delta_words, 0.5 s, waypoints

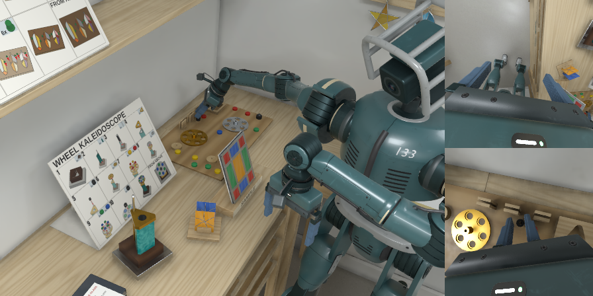R -28 1102 1714, -53 85 2, 4 0 100, 24. L 198 806 809, 0 100 0, -69 0 72, 110. Base. Camera 1145, 4 60 80, 100 -6 0

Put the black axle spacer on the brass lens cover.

R right 1 down 19 tipaway 0 B500500500
